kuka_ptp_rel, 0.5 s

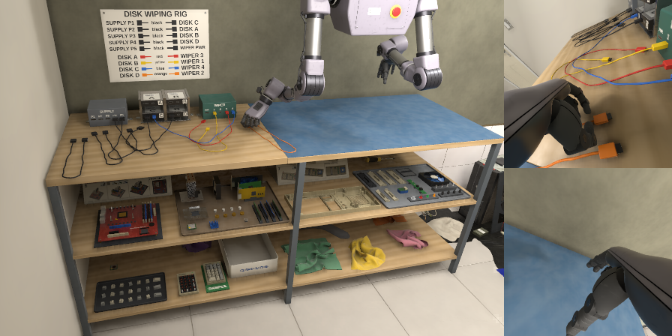R joints -27 6 134 -9 -72 24, 321 -321 188, 0 0 -100, 94 -34 0, 96, tips 15 -12 123, 26 105 124, 5 106 125, -16 106 122, -40 102 103. L joints -22 4 92 -32 -84 132, 223 410 7, 16 8 -98, 50 -86 1, 5, tips 15 -32 109, 22 -60 109, 5 -43 74, -11 -40 66, -27 -38 59. Torso joints 664. Base. Camera -1478 866 736, 85 -24 -47, -25 -97 3

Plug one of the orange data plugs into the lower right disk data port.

L: PTP_REL {A1 0.76, A2 -0.03, A3 -2.58, A4 -0.15, A5 1.57, A6 0.93}
L: GRIP(0.2)
L: SET_thumb({thumb_x 0.0, thumb_y -4.2, thumb_z -0.2})
L: SET_index({index_x 0.0, index_y 5.2, index_z 0.1})
